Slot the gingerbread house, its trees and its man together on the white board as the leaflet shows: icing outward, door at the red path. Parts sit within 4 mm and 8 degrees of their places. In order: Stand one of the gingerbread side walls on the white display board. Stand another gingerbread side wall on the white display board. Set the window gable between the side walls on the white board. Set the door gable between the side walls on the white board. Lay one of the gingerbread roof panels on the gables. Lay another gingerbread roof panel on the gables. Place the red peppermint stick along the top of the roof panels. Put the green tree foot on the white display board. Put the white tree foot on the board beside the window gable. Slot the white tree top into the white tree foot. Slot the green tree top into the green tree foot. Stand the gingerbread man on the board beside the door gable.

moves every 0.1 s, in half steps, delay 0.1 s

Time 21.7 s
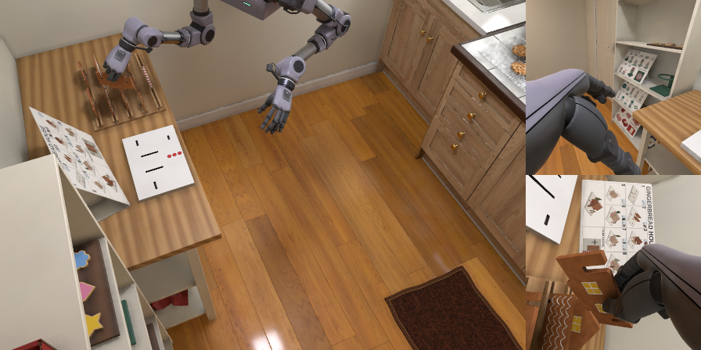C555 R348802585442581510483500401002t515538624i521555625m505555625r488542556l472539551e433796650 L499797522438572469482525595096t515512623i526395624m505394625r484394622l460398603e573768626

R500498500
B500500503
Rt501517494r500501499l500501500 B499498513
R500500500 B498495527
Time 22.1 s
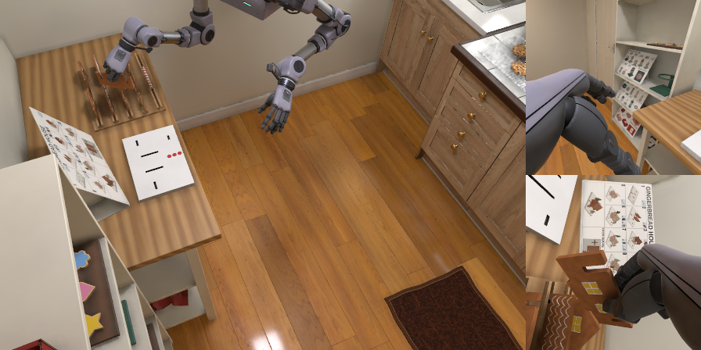C555 R348801584442581510483500401002t515538624i521555625m505555625r488542556l472539551e433796650 L499797523438572469482525595096t515512623i526395624m505394625r484394622l460398603e573768626

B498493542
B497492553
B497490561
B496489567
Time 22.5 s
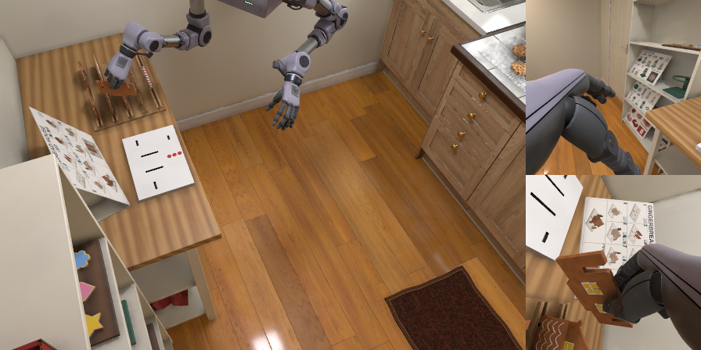C555 R353801570441581503495500400002t515538624i521555625m505555625r488543556l472540551e429796646 L510797527442572462471525592096t515512623i526395624m505394625r484394622l460398603e571768639

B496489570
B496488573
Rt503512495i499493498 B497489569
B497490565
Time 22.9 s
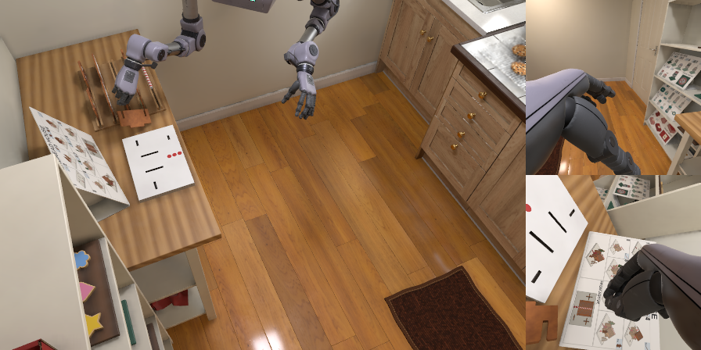C555 R367801545442581489519500402000t514544623i521553624m505551623r488543556l472540551e422796635 L530797540453572449450525583096t515512623i526395624m505394625r484394622l460398603e561768666

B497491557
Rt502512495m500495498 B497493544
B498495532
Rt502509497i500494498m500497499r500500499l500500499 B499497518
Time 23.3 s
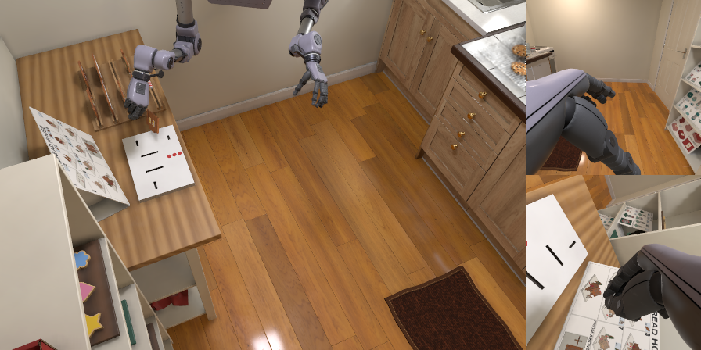C555 R378801531444581480533500406000t515544623i521553625m505551623r488543556l472540551e420796629 L540797551461572443438525574096t515512623i526395624m505394625r484394622l460398603e554768677

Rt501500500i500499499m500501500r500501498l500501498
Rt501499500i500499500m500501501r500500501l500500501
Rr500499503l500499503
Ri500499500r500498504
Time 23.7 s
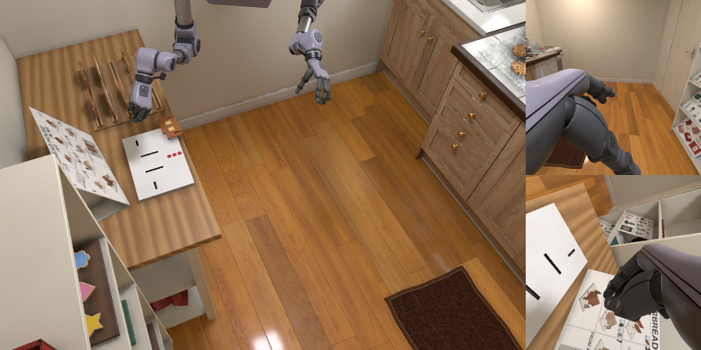C555 R381801528445581478536500407000t515542623i521553625m505552624r488543555l472541551e420796628 L542797553463572442436525572096t515512623i526395624m505394625r484394622l460398603e552768680

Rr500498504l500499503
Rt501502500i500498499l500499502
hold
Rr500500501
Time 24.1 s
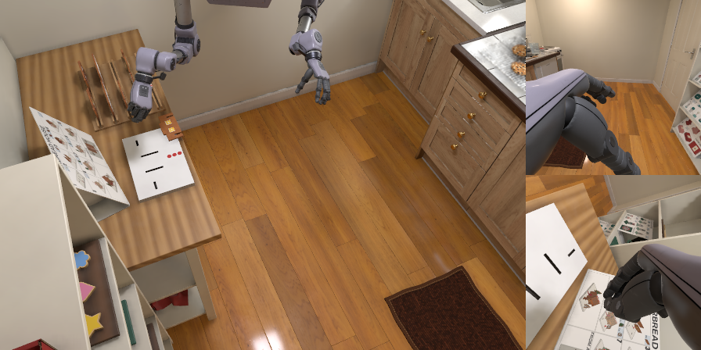C555 R381801528445581478536500407000t515542623i521553625m505552625r488541560l473539554e420796628 L542797553463572442436525572096t515512623i526395624m505394625r484394622l460398603e552768680

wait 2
R499500504503496504500
R498502511507492507500
R497504517512486510500t500501500i500499500m500501500r500500501l500499501
R495504521516482514500t500498500i500501500m500502500r500499504l500499503
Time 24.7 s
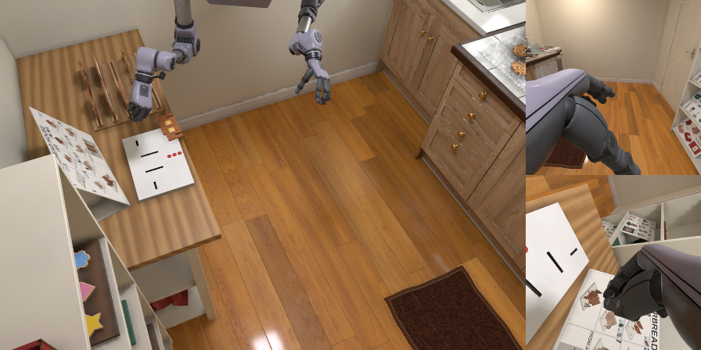C555 R381802530443580479540504409000t515542624i521553625m505552625r488541560l473539555e419796629 L542797553463572442436525572096t515512623i526395624m505394625r484394622l460398603e552768680

R494506523519480515500t500495500i500504500m500504500r500499505l500499504
R494506525521478515500t500497501i500502500m500502501r500499504l500500504
R492506528521478517500t500496501i500504501m500504501l500500502
R492506528521478517500i500503500r500500501l500500501
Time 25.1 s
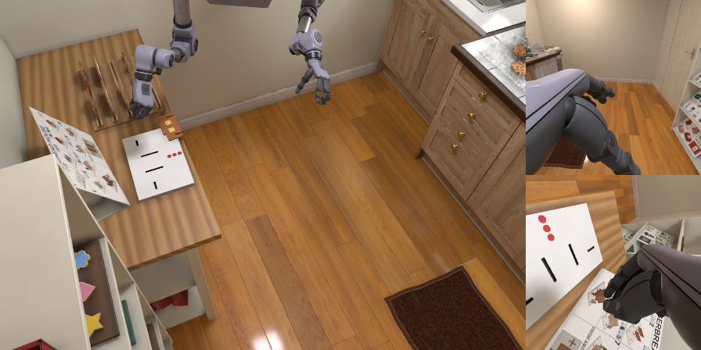C555 R379803534438576480551520417002t515539624i521555625m505555625r489540565l473538559e417796630 L542797553463572442436525572096t515512623i526395624m505394625r484394622l460398603e552768680

R494506527521478517500t500497500i500503500m500503500
R494506525521478515500t500499500i500500499m500500499
R492506528521478517500t500497500i500502500m500502500
R492506528519478517500t500499500i500501500m500501500
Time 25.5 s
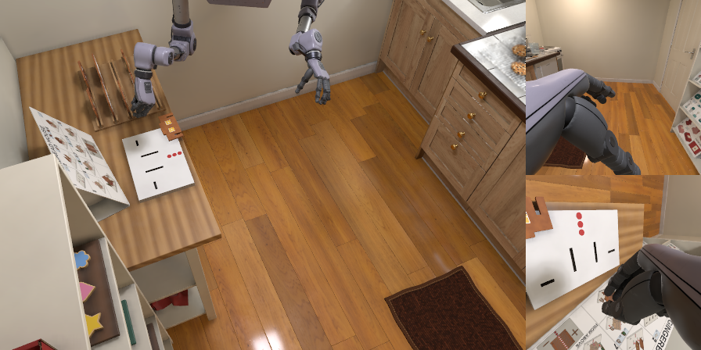C555 R377804541432570480562542433007t515536625i521558625m505558625r489540566l473538559e415796631 L542797553463572442436525572096t515512623i526395624m505394625r484394622l460398603e552768680

R494506527521478517500t500497499i500503500m500503500
R492506528521478517500t500499500i500501500m500501500
R492506526521478515500t500497500i500503500m500503500
R492508528521478517500
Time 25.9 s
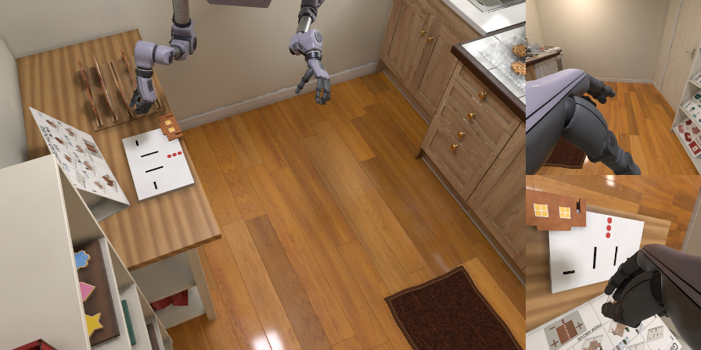C555 R376805546427565478565557450012t515533624i522560625m505560625r489540566l473538559e416796632 L542797553463572442436525572096t515512623i526395624m505394625r484394622l460398603e552768680

R492506528521478517500t501498500m500503500
R494506527521478517500i500501500m500501500
R492506528519478517500t500498500i500502500m500502500
R494506527519478517500
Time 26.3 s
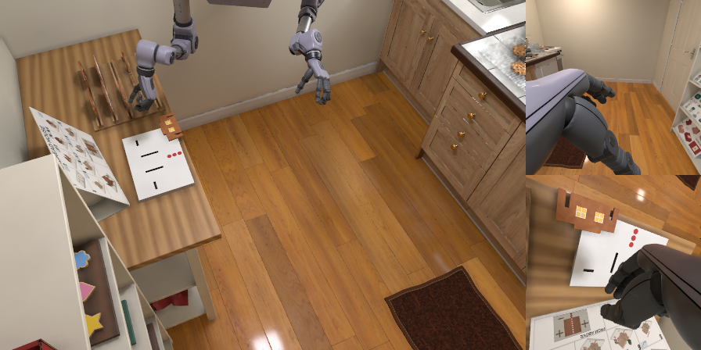C555 R374806553423559475564571471017t515531624i522562625m505563625r489540566l473538559e417796634 L542797553463572442436525572096t515512623i526395624m505394625r484394622l460398603e552768680

R492506528521478517500t500498500i500502500m500502500
R492506528521478517500
R493506530521478517500t500498500i500502500m500502500
R492506528521478517500
